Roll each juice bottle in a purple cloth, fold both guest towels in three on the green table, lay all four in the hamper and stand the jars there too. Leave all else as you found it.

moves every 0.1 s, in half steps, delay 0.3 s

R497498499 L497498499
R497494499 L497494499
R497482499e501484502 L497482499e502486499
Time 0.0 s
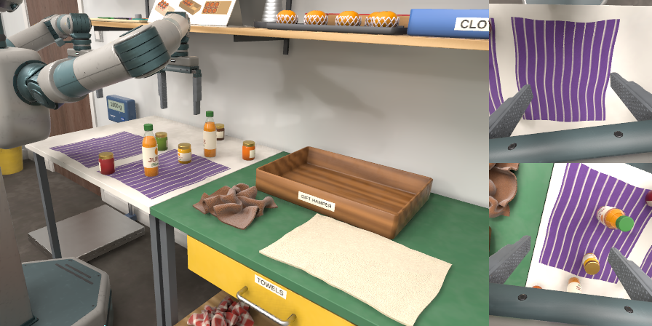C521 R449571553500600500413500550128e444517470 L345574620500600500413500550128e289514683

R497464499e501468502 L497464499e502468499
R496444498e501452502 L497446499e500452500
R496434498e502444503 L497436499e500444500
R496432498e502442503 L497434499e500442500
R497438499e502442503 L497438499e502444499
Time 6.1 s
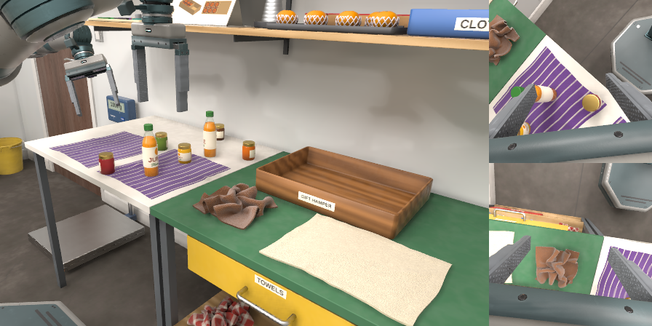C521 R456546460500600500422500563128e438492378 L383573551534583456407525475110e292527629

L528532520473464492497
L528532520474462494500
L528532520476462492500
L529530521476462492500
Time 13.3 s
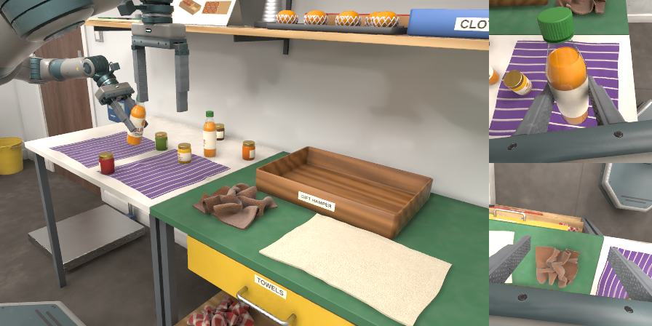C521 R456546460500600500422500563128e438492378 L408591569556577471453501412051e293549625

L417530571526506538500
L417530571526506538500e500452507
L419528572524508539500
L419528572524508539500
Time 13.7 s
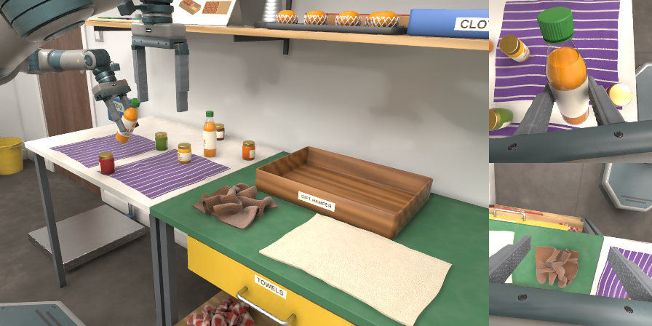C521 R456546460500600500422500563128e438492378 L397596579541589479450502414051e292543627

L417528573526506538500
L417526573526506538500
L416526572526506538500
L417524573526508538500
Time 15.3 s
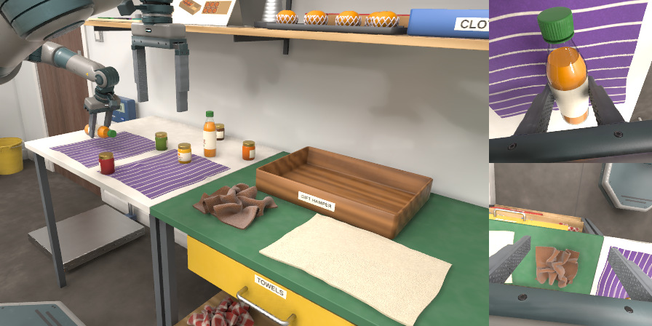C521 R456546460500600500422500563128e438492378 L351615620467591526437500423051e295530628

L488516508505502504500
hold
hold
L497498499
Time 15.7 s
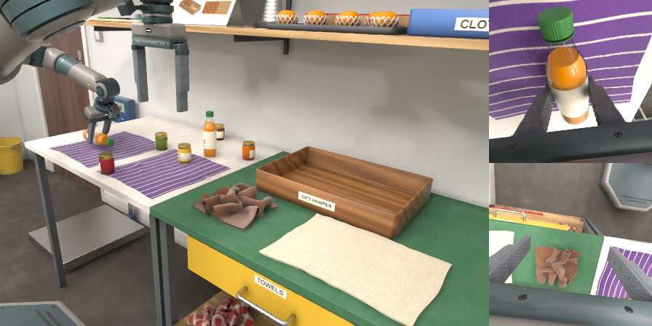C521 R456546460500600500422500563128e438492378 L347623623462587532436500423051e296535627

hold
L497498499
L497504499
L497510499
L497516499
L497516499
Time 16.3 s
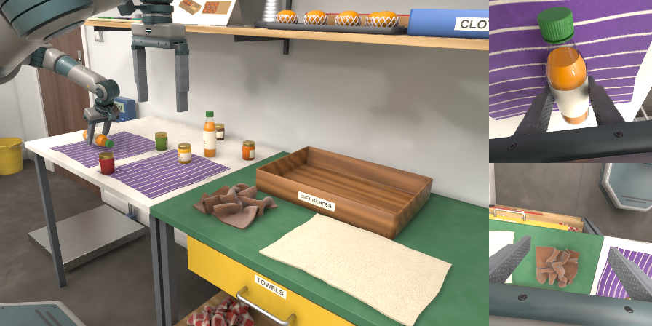C521 R456546460500600500422500563128e438492378 L346623623462586532435500424051e297535627

L499514498
L499508498
L499506498
L497504499
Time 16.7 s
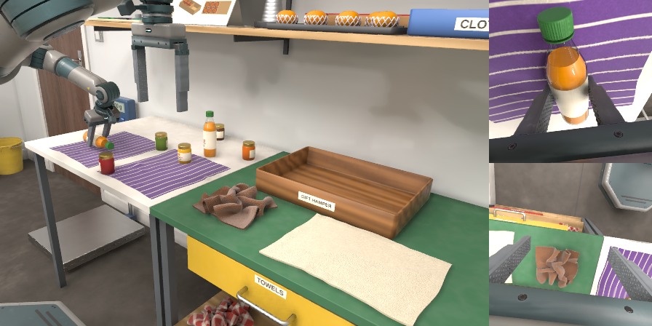C521 R456546460500600500422500563128e438492378 L346626623462586532435500424051e297537627

hold
hold
hold
hold
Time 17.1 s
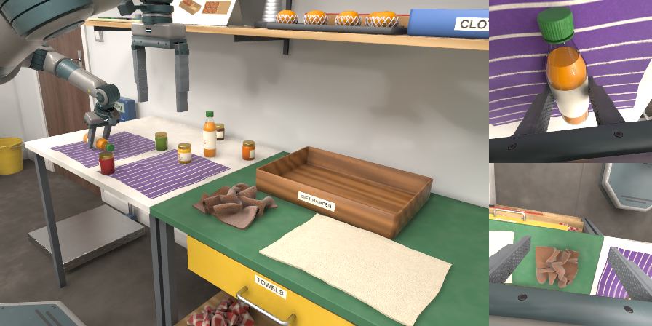C521 R456546460500600500422500563128e438492378 L346627623462586532435500424051e297538626

L497498499500498500510
L497498499500498500503
hold
hold
L499500498500500500506
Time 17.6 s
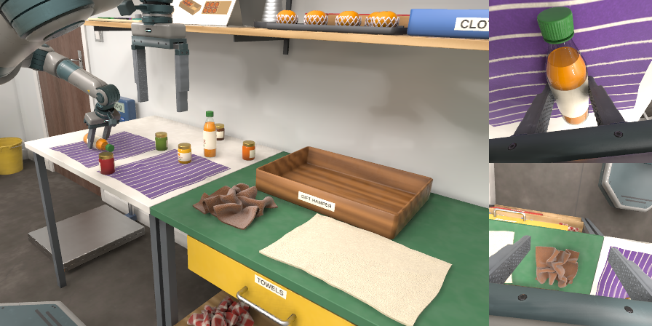C521 R456546460500600500422500563128e438492378 L346628623462586532435500424056e297538626

hold
hold
hold
L498498501500500500503
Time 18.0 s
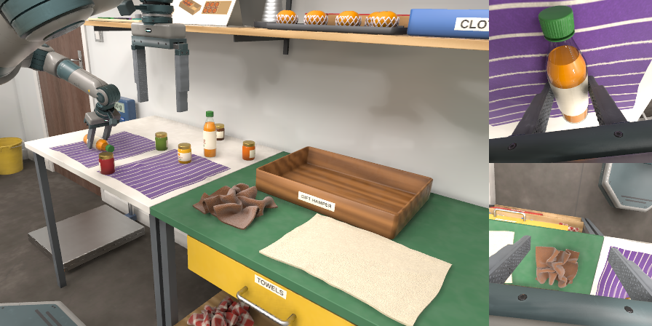C521 R456546460500600500422500563128e438492378 L346628623461586532436500423056e297538626

hold
L497498499500500500503
L497498499
hold
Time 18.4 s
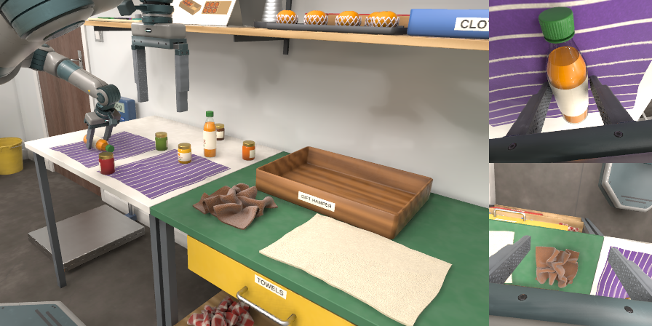C521 R456546460500600500422500563128e438492378 L347628623461586532436500423063e298538626

hold
L502474496
L509446492499500498504
L514424488e511448502
L510418486499500498495e509426503
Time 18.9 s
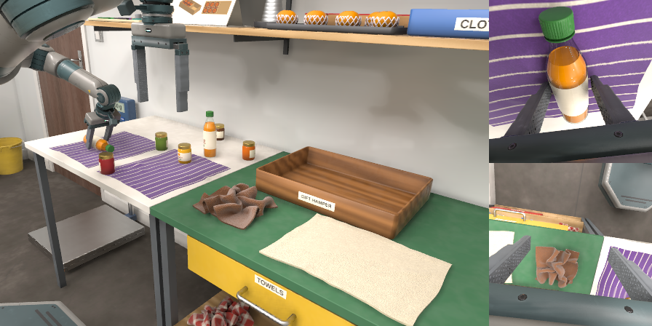C521 R456546460500600500422500563128e438492378 L346628623461586532436500423066e298538626

L480428485492500491500e467428513
L447442483486500483495
L418452483479500476500
L406456482476500472495
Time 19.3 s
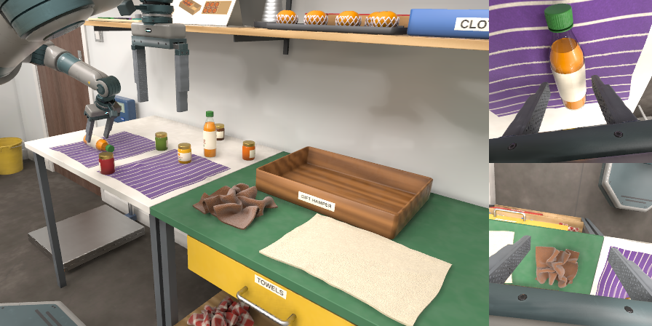C521 R456546460500600500422500563128e438492378 L348618622462587532436500423065e298531627

L403454481475500471500
L404456480475500471495
L406454479475500471500
L407454481475500471495
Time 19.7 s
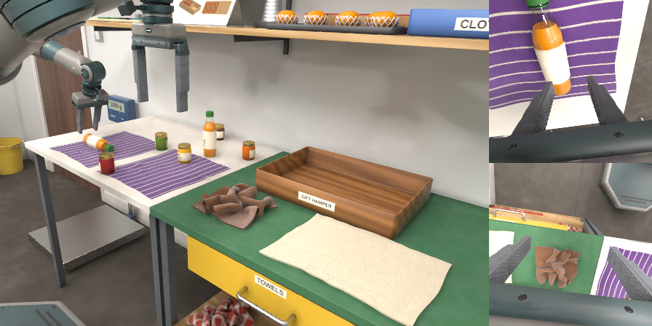C521 R456546460500600500422500563128e438492378 L339609619472593524435500424055e280523630

L404454480474500472500
L410458481476500472500
L433468487482498481500
L463482491
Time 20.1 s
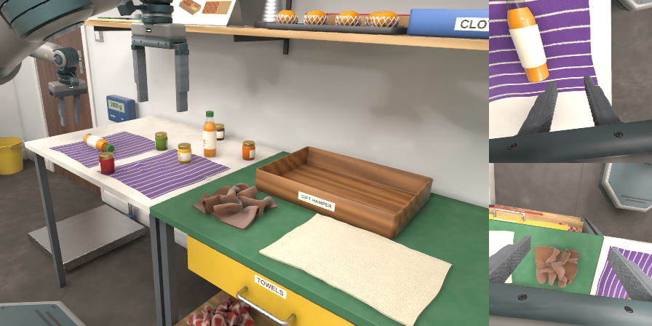C521 R456546460500600500422499563128e438492378 L324602616488599511435501424045e250521629

hold
hold
hold
hold
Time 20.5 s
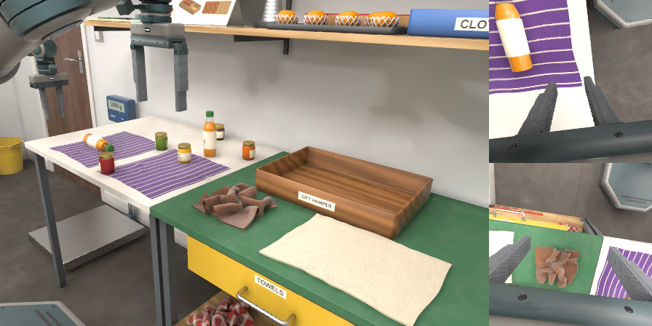C521 R455546460500600500422500563128e438492378 L312597613501600500436501423045e227521622

hold
R496498501
R495502506504500502500
R490506514508500504500e505508504
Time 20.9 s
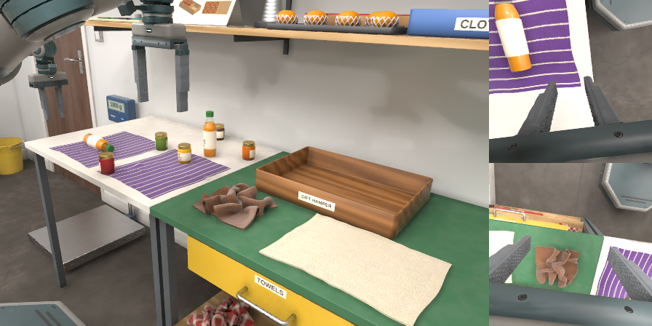C521 R456546460500600500422500563128e438492378 L312597613501600500436500423045e227521622

R484508526513502508500e506512501
R476510536516502513500e508516502
R469512547521502517500e511522502
R464514561526504521500e514528503
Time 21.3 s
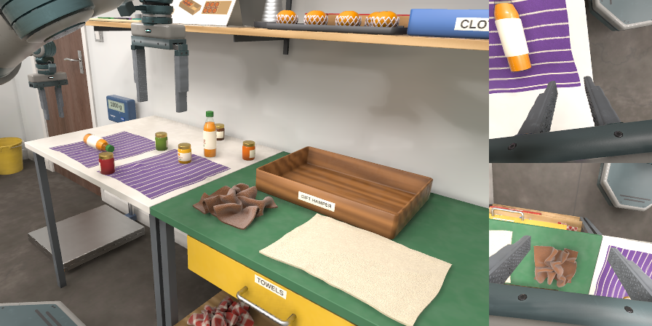C521 R455546461499600502422498562128e438493378 L312597613501600500436500423045e227521622

R459512571530506523500e516532506
R451508581535506527500e518542505
R446502592539508532500e519544506
R440494601542510537500
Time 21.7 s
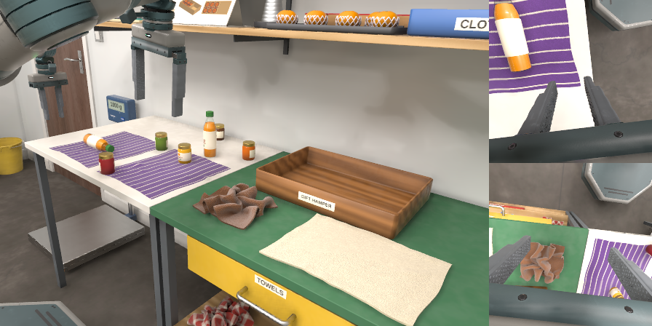C521 R450549470489598514424482563128e440497379 L312597613501600500436500423045e227521622

R439482609544512540500
R436470616548516545500
R440456621548518549500
R442444624547520555500
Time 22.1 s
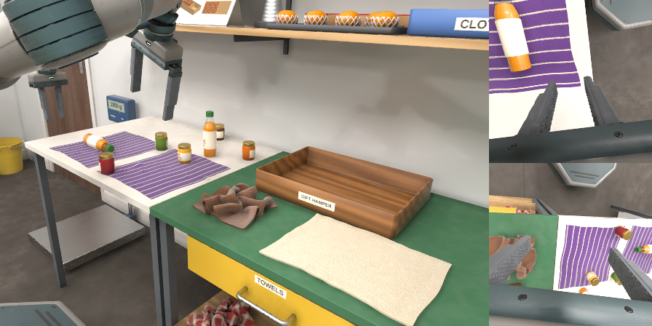C521 R442550485473590535432457560128e443505380 L312597613501600500436500423045e227521622

R447430625548522559500
R456418624547526565500
R468408623544528569500
R482402619542530573500e534566540
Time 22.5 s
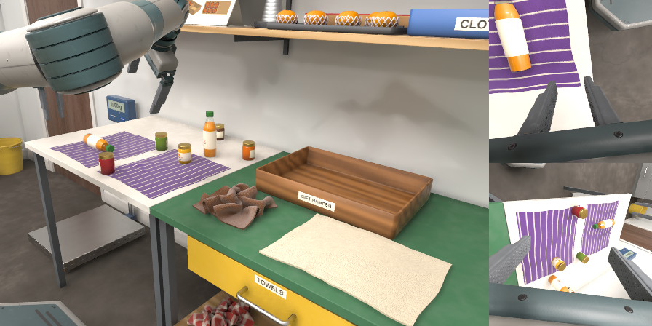C521 R433544502458571556451430552128e447511382 L312597613501600500436500423045e227521622

R497400616537532576500
R514402614532534580500
R528410612527534583500e535556558
R543420609522536586500e533544567
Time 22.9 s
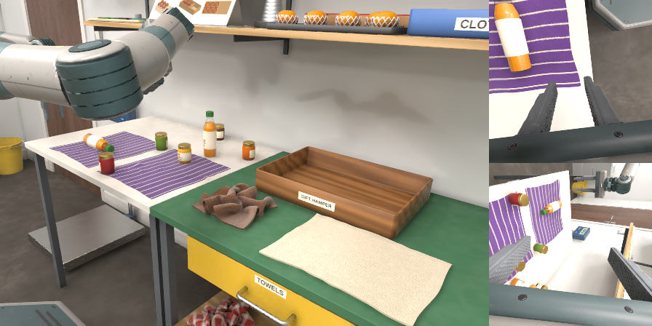C521 R427531522447537576488408537128e452522388 L312597613501600500436500423045e227521622

R554434608516538588500e533538570
R564454611507538589500e535544580
R566478608501536587500e534540586
R565498603494536584500
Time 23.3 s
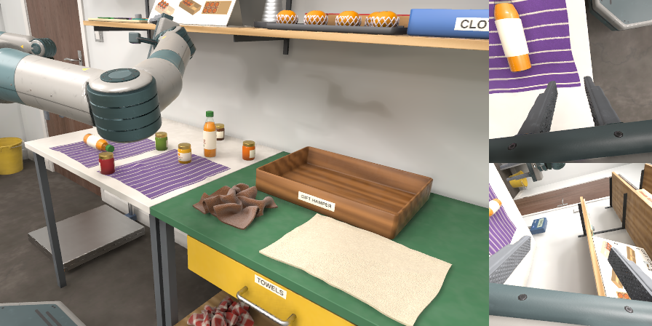C521 R430517539453502588534408520128e457532396 L312597613501600500436500423045e227521622

R560520599489534583500
R551538596482532580500
R541554593477532576500
R528568587473530571500
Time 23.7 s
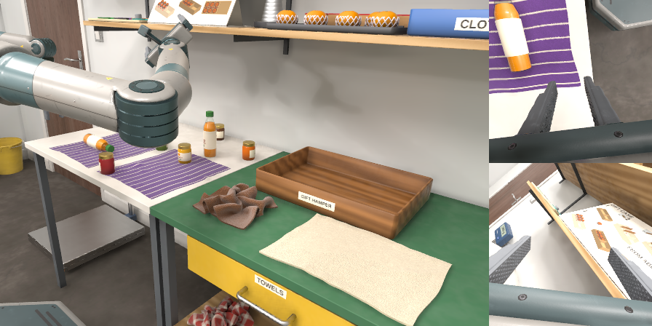C521 R442511559479482596580440506128e463539413 L312597613501600500436500423045e227521622

R516582581468530567500
R503594573463528564500e518502601
R491600562460528559500e517492600
R480606550458526553500e513488598
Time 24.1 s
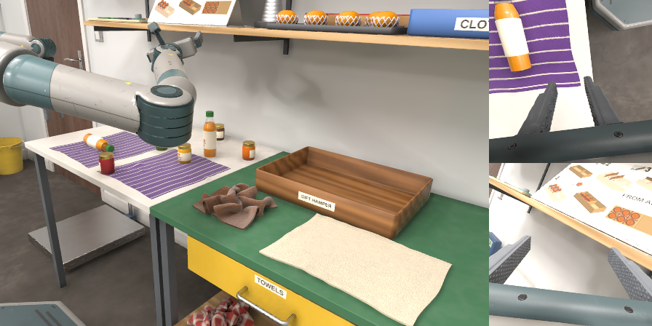C521 R448518572499488599596474498128e466542424 L312597613501600500436500423045e227521622

R471608536457526546500e508486601
R465608524455524540500e506480595
R460604513453524534500e503478597
R458598499453522530500e500478589
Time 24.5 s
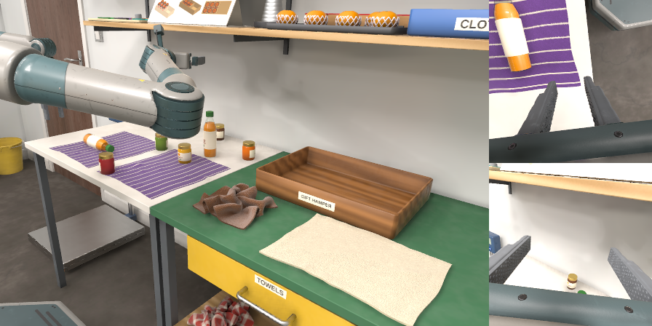C521 R448536585516514598598509483128e469542443 L312597614501600500436500423045e227521622

R458592488454522524500e498474586
R461584478455522519500e496474580
R463576470456520513500e494472577
R466566465458520509500e493468572
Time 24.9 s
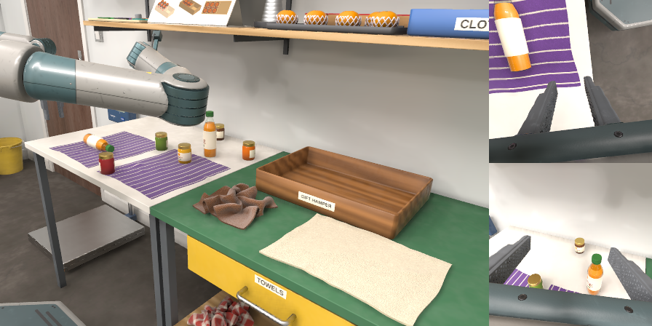C521 R442553587523541588592521467128e469539457 L312597614501600500436500423045e227521622

R471558461462518504500e494472562
R475548459465516502500e490474560
R479538459468514500500e490476553
R485530460470514499500e493474546
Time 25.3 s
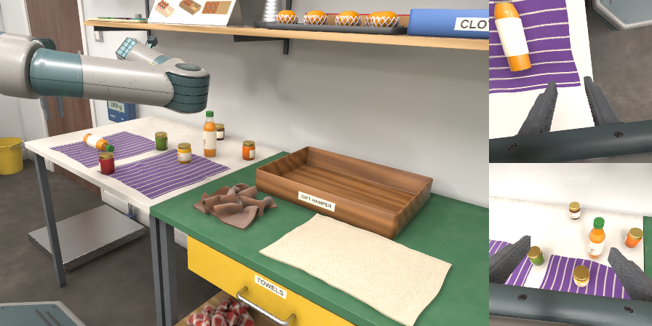C521 R437564583527560575586519453128e469536466 L312597614501600500436500423045e227521622

R487524463474512498500 Le506494501
R491518465479510497500
R493514471483508497500
R496508476486506497500
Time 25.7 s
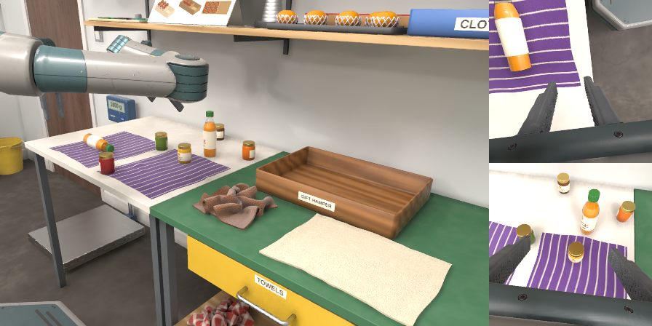C521 R433572577533573560582510443128e467532474 L312597614501600500436500423045e227521622

R496506483491504497500
R498502489
hold
hold
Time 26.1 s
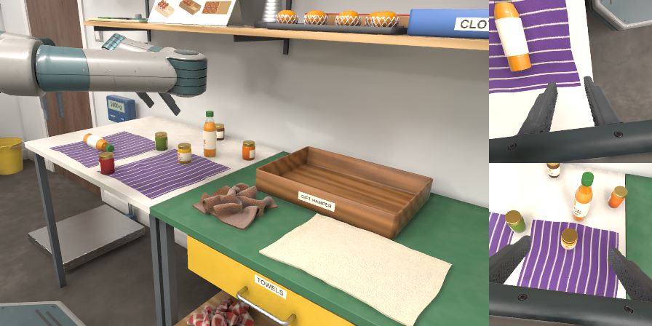C521 R432575572537578550579502439128e466529479 L312597614501600500436500423045e227520622

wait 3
R499496496
hold
hold
R499498496
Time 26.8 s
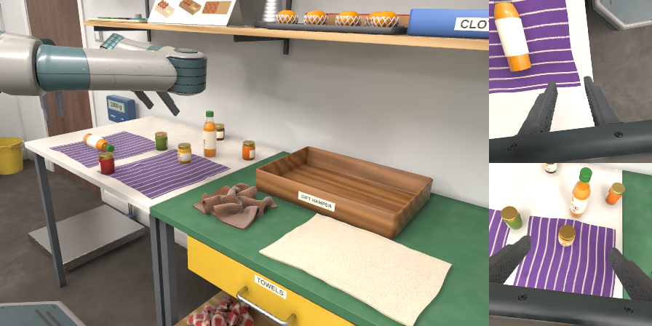C521 R432575572538579548578500438128e466529480 L312597614501600500436500423045e227520622

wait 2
R512536514500500500484
R522574533498500501468
R533606548
R534616554500500500484
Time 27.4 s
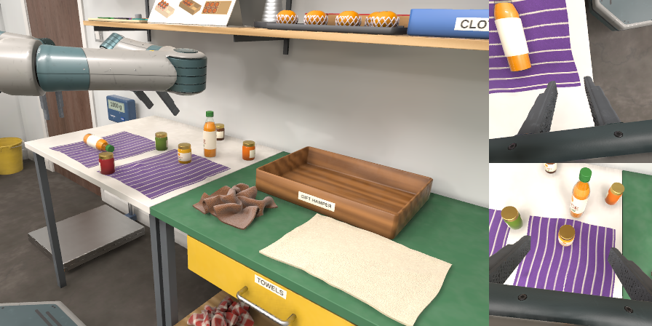C521 R432575571538579549578500438128e466530480 L312597614501600500436500423045e227520622

R535620556
R534618554502500499497
R533606548
R531596542
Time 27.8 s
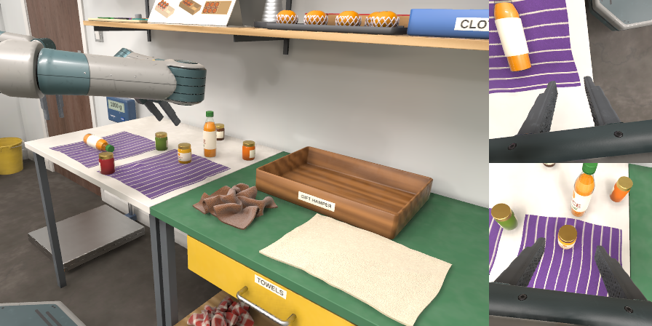C521 R436589578538579547578500438080e465537481 L312597614501600500436500423045e227520622

R530586537
R529582536502500499495
R531580535
R528576534
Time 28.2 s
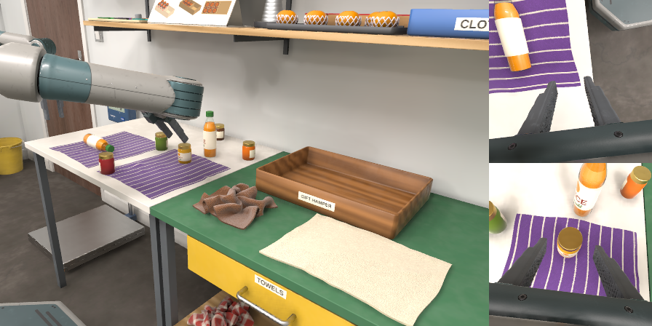C521 R441607586538579547578500438077e462547484 L312597614501600500436500423045e227520622

R520554523
hold
hold
R500500500
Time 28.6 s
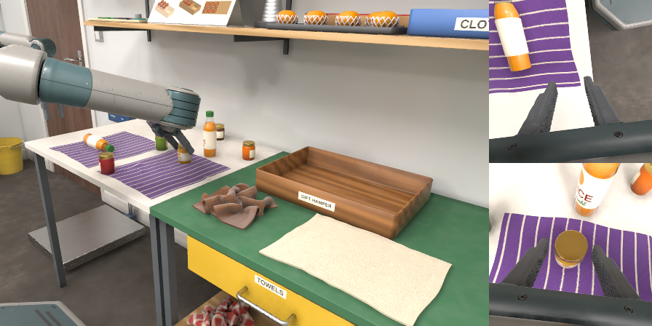C521 R446621593539579547578499437072e459555487 L312597614501600500436500423045e227520622

hold
hold
R502498499501500502494
R501498497
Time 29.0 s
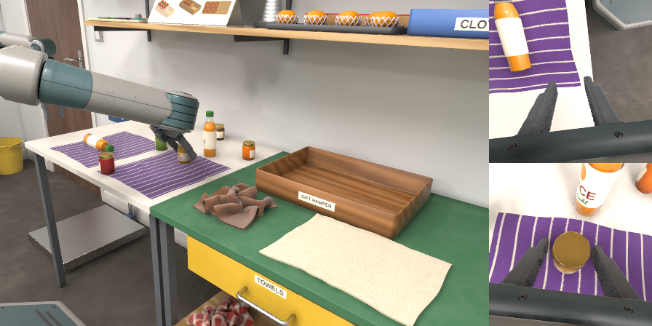C521 R447624594539579548578499438072e459556487 L312597614501600500436500423045e227520622

R501498497
R499498498500500500494
hold
R499498498500500500494
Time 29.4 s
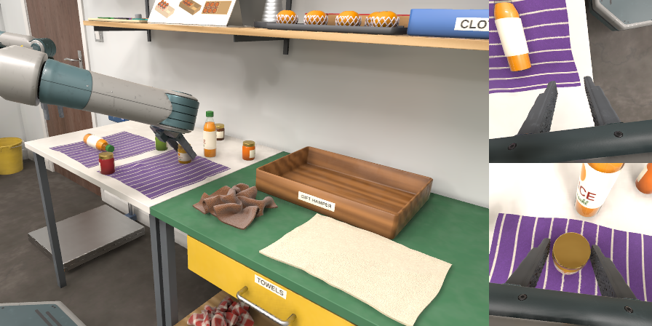C521 R447624594538579548578500438066e459556487 L312597614501600500436500423045e227520622

R501498497
R501498497500500500494
hold
R501498497500500500494
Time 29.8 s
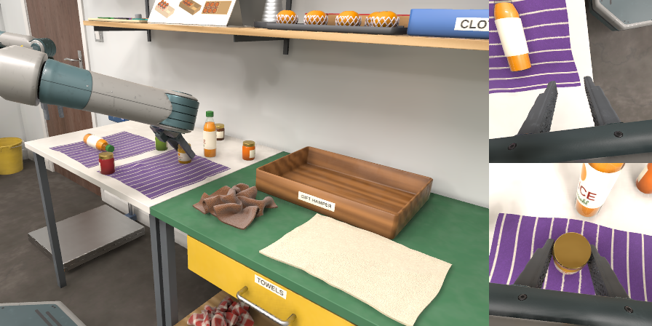C521 R447624594538579548578500438054e459556487 L312597614501600500436500423045e227520622

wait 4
R499480498
R499464498
R500448500
R505444497
R534454479
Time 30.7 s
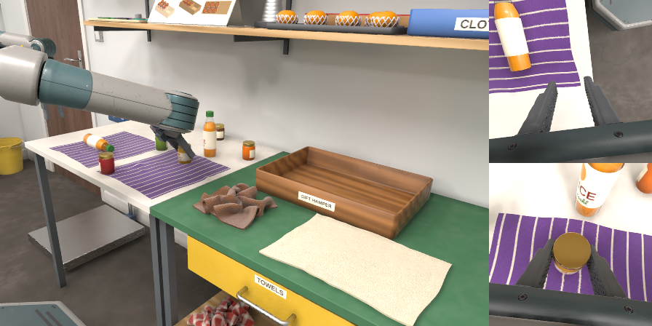C521 R447624594538579548578500438051e459556487 L312597614501600500436500423045e227520622

R571466462
R599478447
R611484439
R614484437
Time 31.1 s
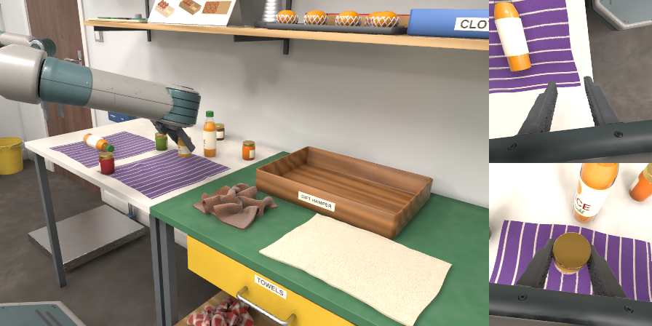C521 R450615593538579548578500438051e462550483 L311597614501600500436500423045e227520622

R614484437
R614484437
R615484441
R613492464
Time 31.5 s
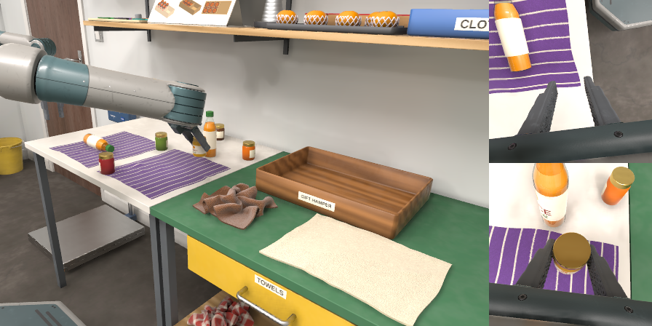C521 R468613584538579548578500438051e466546469 L312597613501600500436500423045e227520622

R613498491
R612506511
R611508521
R611508524
